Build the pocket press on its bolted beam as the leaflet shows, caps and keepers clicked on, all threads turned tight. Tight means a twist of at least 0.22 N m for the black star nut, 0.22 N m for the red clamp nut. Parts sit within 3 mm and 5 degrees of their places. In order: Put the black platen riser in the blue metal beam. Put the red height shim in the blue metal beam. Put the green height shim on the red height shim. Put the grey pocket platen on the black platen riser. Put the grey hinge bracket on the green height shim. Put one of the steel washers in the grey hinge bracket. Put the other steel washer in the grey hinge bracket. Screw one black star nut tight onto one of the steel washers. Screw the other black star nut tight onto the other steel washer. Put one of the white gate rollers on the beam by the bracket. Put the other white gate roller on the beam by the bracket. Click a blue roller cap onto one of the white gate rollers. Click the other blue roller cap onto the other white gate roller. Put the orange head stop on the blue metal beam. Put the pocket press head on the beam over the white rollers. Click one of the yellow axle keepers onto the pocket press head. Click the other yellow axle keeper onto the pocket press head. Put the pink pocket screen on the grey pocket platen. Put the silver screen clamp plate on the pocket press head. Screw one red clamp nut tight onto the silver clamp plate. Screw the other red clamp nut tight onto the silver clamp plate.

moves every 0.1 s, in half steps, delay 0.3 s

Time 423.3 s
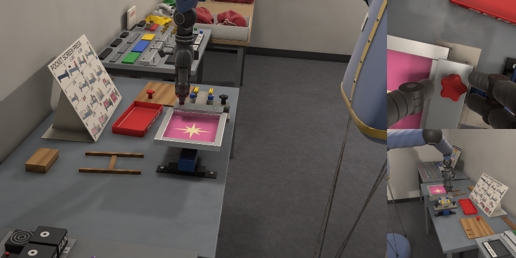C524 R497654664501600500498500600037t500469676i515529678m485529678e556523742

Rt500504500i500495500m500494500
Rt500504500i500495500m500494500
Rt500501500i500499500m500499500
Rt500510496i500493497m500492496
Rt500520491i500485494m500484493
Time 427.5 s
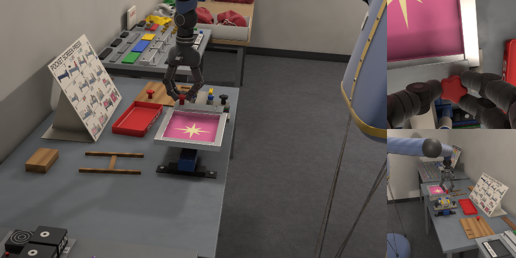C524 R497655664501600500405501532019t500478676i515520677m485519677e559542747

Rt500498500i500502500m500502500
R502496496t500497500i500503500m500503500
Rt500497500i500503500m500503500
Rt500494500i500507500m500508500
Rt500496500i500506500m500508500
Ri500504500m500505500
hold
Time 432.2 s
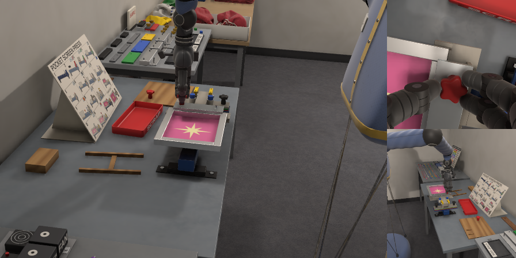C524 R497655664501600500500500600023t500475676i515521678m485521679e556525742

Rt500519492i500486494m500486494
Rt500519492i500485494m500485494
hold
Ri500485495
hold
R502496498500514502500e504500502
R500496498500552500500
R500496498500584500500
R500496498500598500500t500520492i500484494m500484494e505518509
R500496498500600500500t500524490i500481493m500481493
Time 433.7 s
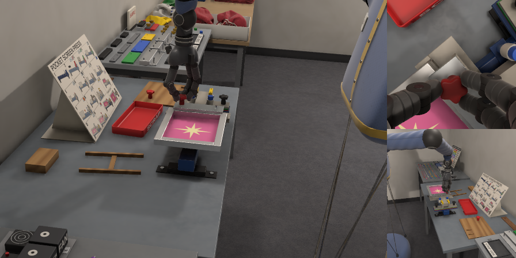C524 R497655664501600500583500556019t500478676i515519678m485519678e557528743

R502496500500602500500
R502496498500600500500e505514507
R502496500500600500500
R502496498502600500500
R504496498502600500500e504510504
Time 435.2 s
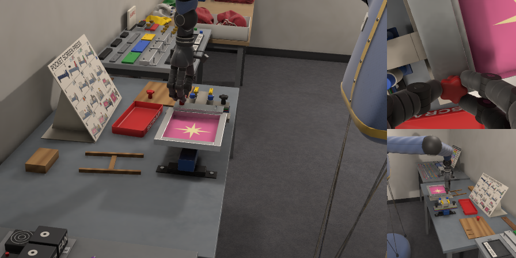C524 R497655665500600500446500416019t500478676i515519678m485519678e559538746

R502496496500600498500
R502496496500602498500e502508504
R502496496500600500500
R502496496502572500500
R502496496500532500500
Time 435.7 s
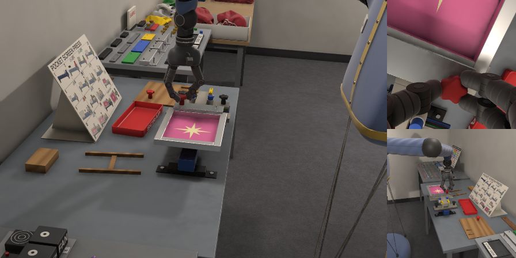C524 R497655664501600500400501490019t500478676i515519677m485519678e559541747

hold
R502494498500500500500
hold
hold
hold
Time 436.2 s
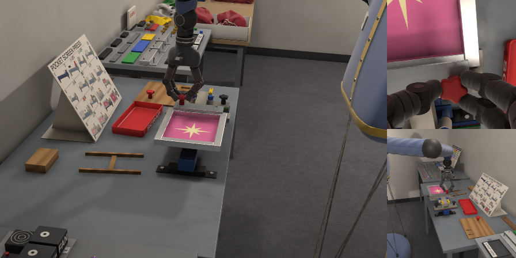C524 R497655664501600500405501531019t500478676i515519677m485519678e559542747

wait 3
Rt500518493i500486495m500486495
Rt500504499i500497499m500497499
Rt500499500i500501500m500501500
R502494498t500498500i500502500m500502500
Rt500497500i500503500m500503500
Rt500495500i500506500m500506500
Rt500494500i500507500m500507500
Rt500496500
hold
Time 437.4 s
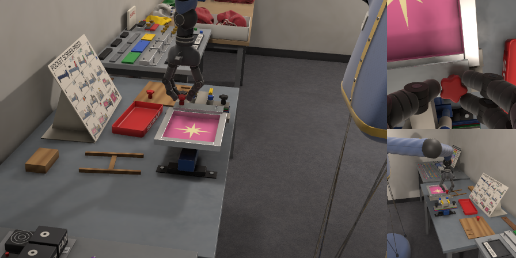C524 R497655664501600500405501531025t500475676i515522678m485522678e559542747

Ri500501500
R502496496500488500500
R502492498500452500500
R502488498500418500500e502490500
R502490498500402500500e500484498
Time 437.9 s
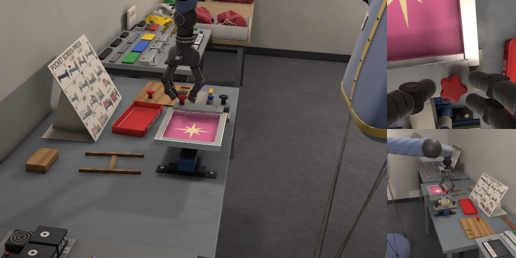C524 R497655664501600500405501531037t500470676i515529678m485529678e559542747

R502494500500400500500e502488500
R502496500500400500500
R500498500500400500500e504494504
R500496498500400500500
R500496498500400500500e502490502
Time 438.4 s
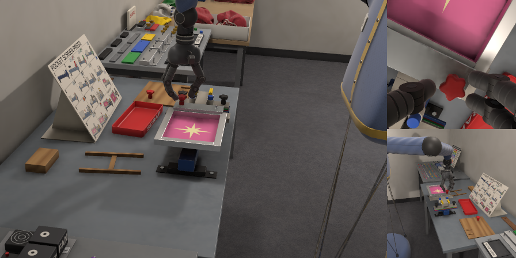C524 R497654665501600500406501465037t500470676i515529678m485529678e559539746

R500498498500398500500
R500496498500398502500e502488498
R500498498500400500500
R500496498500400500500
R500496496500400500500e500492500
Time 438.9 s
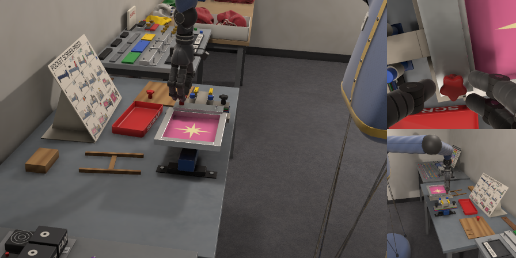C524 R497654665501600500471501404037t500470676i515529678m485529678e558537746

R502498496500400500500
R500498496500400500500e498490498
R500496496500400500500
R500496496500400502500
R500496496500400502500e502490500
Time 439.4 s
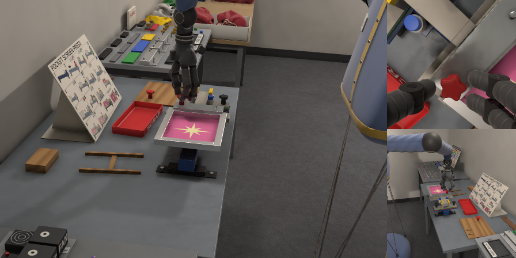C524 R497654665501600500558500418037t500470676i515529678m485529678e558534745

R502498496500400500500
R502496496500400500500
R502498496500400500500e500490498
R502496496500400500500
R502496496500400500500e500484498
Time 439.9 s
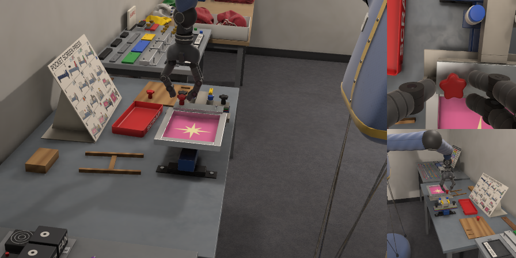C524 R497653664500600500600500495037t500470676i515529678m485529678e557530744

R502498496500400500500
R502496496500400500500
R504496496500398500500e500488498
R504496496498400500500
R502500496500426500500
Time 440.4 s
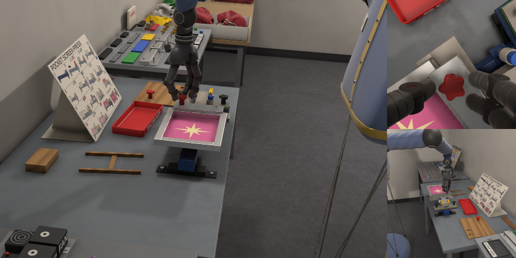C524 R497654664501600500565500576037t500470676i515529678m485529678e557527743

R502506498500464500500i500499500m500499500
R502506498t500505500i500495500m500495500
hold
Ri500495500m500495500
Rt500504500i500495500m500495500
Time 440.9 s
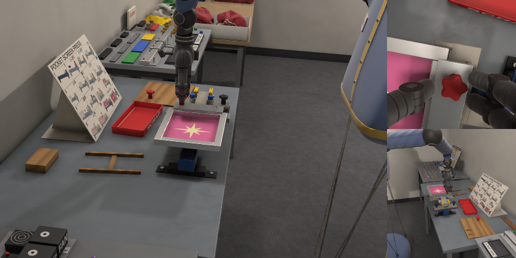C524 R497654664501600500500500600037t500470676i515529678m485529678e556525742

Rt500504500i500495500m500495500
Rt500504500i500495500m500495500
Rt500499500i500500499m500495500
Rt500506498i500494498m500495498
Rt500518493i500486495m500487495
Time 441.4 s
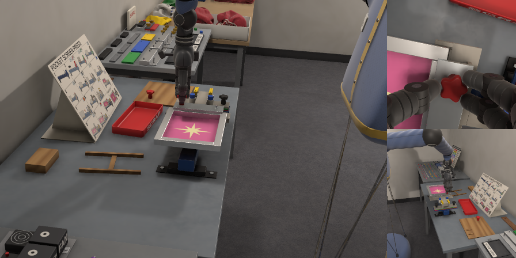C524 R497655664501600500500500600024t500476677i515523678m485522678e556525742

Rt500525489i500480493m500482492
Rt500520492i500485495m500486495
Ri500484494m500485494
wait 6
R500498498500540500500
R500498498500580500500e503514506
R500496498500600500500t500520491
R500498498500602500500t500523490i500482493m500483493e504512504
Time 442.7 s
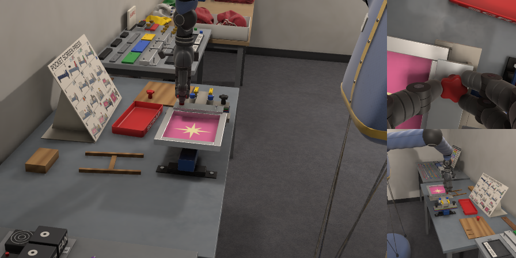C524 R497655664501600500502500600019t500478676i515520678m485519678e556525742

R500496498502602500500t500526488i500479492m500480492
R500496500502600500500t500527487m500479491
R500498500500600500500
R502496500500600500500e507518509
R502496500500600500500
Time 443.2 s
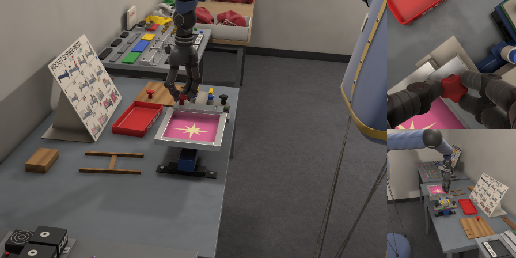C524 R497655664501600500579499561019t500478676i515520678m485519678e556528743

R502496500502600500500e505516509
R502496500502600500500e504510504
R502496498500600500500
R504496498500602500500
R504496498500602500500e505514507
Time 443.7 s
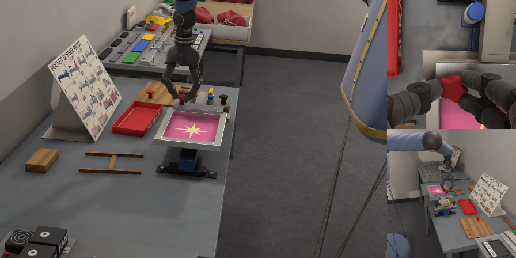C524 R496655664501600500597499475019t500478676i515520678m485519678e557532745

R504498498502600500500
R504498498502600500500
R504496496500600500500e504514504
R504496496500600500500
R504496496500600500500
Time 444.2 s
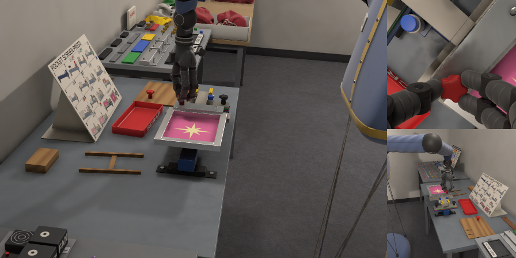C524 R497655665500600500539500408019t500478676i515520678m485519677e558535745

R504498496502600500500e500514500
R504496496502600500500
R504496496500600500500
R502496496500602500500e504512504
R503496494500602500500
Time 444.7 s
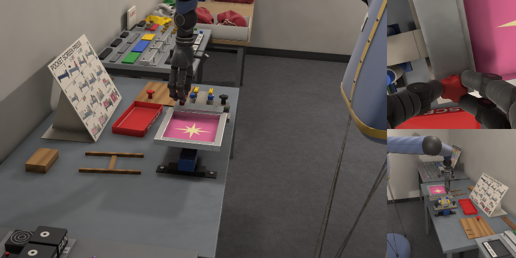C524 R497655665500600501451501413019t500478676i515520678m485519677e558538746

R503496494500600500500e502510502
R503496494500600498500
R502496496500600498500e502510502
R502496496500582500500
R502496496500544500500
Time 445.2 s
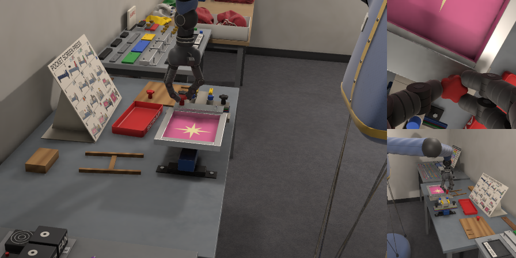C524 R497655664501600500401501485019t500478676i515520678m485519677e559541747

R500496496500514500500
hold
hold
Rt500522491i500483494m500483494
Rt500509497i500493498m500493498
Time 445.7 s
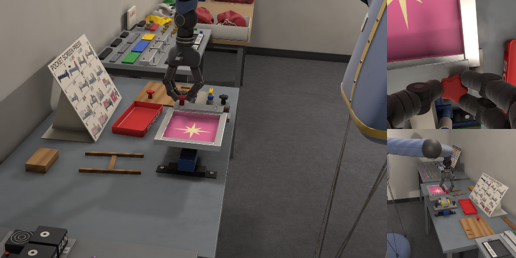C524 R497655664501600500405501532019t500478676i515520678m485519677e559543747

R502496498t500499500i500501500m500501500
Rt500498500i500502500m500502500
Rt500497500i500503500m500503500
Rt500497500i500504500m500504500
Rt500494500i500507500m500508500
Rt500496500
Rt500497500m500504500
Ri500501500
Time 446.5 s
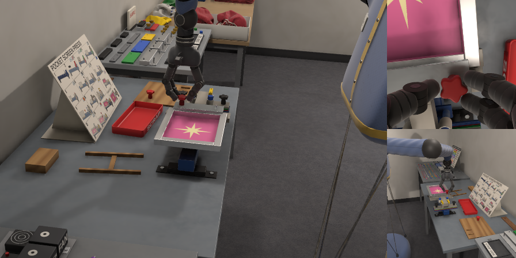C524 R497655664501600500405501532028t500474676i515524678m485523678e559543747

R500496498500496500500
R502494498500464500500
R502490498500426500500e500488498
R502490498502404500500e498484498
R500492498502400500500e500488502
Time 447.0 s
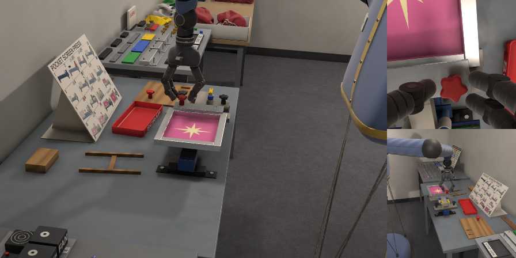C524 R497655664501600500404501528037t500470676i515529678m485529678e559543747

R500494498500400500500e502492502
R500498500500400500500
R502498500500398500500
R500496500500400500500e500490498
R500496498500400500500
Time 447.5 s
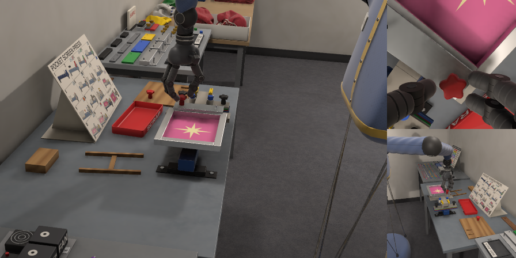C524 R497654664501600500416501446037t500470676i515529678m485529678e559539746

R500496496500400500500
R502498498500400500500e502492502
R500498498500400500500
R500496498500400500500e500486498
R500498496500400500500
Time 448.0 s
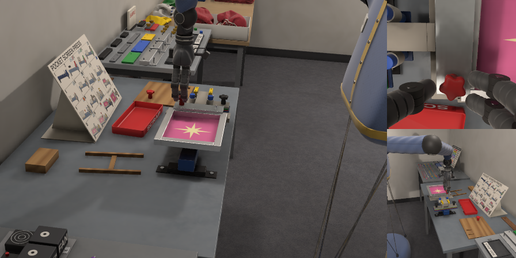C524 R497654665501600500492501400037t500470676i515529678m485529678e558537746

R500496496500400502500
R500496496500400502500e502488500
R500498496500400500500
R500496496500400500500
R502498496500400500500
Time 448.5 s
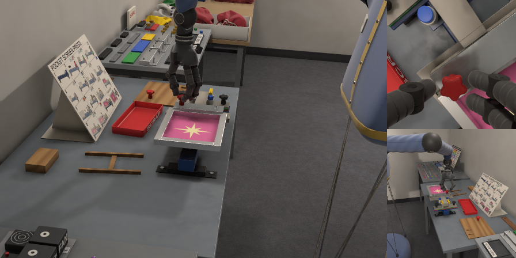C524 R497654665500600500574500432037t500470676i515529678m485529678e558534745

R502496496500400500500e500492500
R502496496500398500500
R502496496500400500500e498484496
R502498496500400500500
R502496496500400502500
